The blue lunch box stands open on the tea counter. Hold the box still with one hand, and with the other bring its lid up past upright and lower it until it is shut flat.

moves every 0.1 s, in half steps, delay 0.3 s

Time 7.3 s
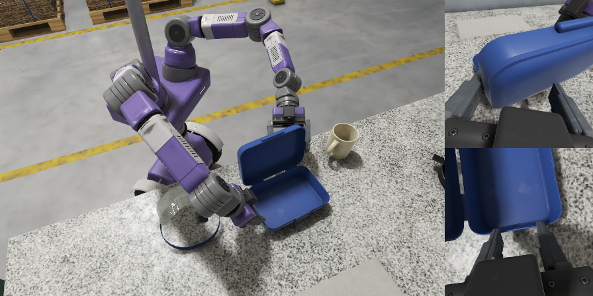C552 R522675332548585523543500410050e446608373 L548661373494534406401511510094e535631500

hold
hold
L503502497
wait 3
L502498491492500509500
L505494483487502518500
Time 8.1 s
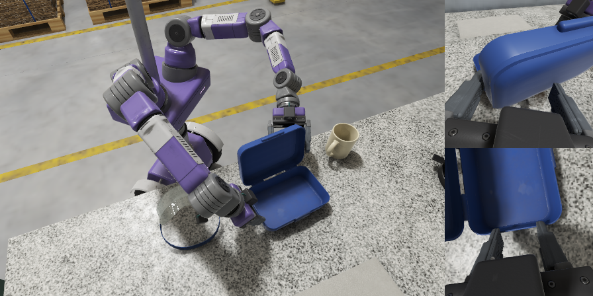C552 R522675332548584523544500410050e446608373 L549662373494534406401511510094e535632500

R500514500 L510494477488502522500
L512492470493500526500
L514490464496496531500
L516490463496492534500
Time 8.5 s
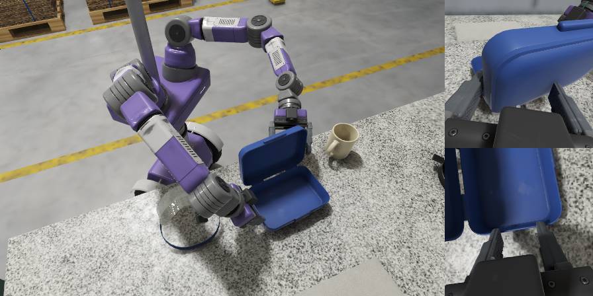C552 R522675332548584523543500410050e446608373 L550660370490526404401501511094e536640498

L518494465496488534500
L520502467497484533500
L520508470497480530500
L517516472498478526500
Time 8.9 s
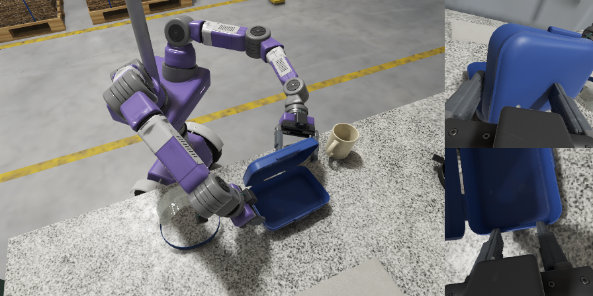C552 R522675332548584523544500410050e446608373 L553658363489520403403477506094e533645490

L516518477499478521500
L512518481501478520500
L508518486502478515500
L508516488502482510500
